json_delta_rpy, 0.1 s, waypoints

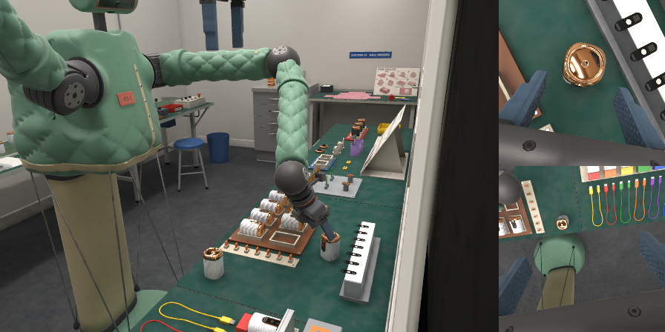R 676 -401 615, 0 0 -100, 0 -100 0, 110. L 823 -122 98, 34 36 -87, 73 -68 0, 70. Camera 958 -1064 624, -33 89 -33, 94 34 -3

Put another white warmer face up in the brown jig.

{"right": {"position": {"x": -0.2, "y": 0.0, "z": 0.1}, "rotation": {"roll": 0.0, "pitch": -0.1, "yaw": 0.0}}, "left": {"position": {"x": 3.5, "y": 4.5, "z": -22.0}, "rotation": {"roll": -0.4, "pitch": 0.9, "yaw": 0.1}}}
